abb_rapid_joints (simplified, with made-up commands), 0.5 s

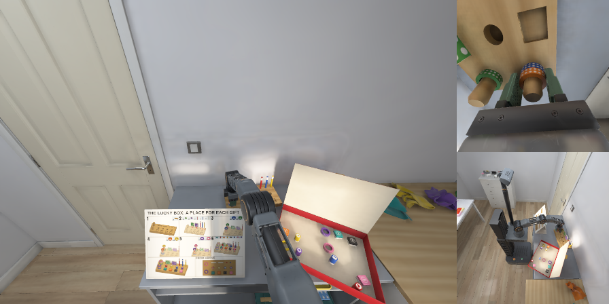R joints -14 72 48 0 60 94, 660 150 62, 0 0 -100, -98 -17 0, 43. Torso joints 578. Base. Camera 30 167 808, 85 1 -53, 1 -100 0
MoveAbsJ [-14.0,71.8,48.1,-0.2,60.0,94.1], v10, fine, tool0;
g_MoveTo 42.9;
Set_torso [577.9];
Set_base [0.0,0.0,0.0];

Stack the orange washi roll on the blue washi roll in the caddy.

MoveAbsJ [-14.2,71.8,47.9,-0.7,60.1,94.6], v10, fine, tool0;
g_MoveTo 58.1;
Set_base [0.1,0.0,0.0];
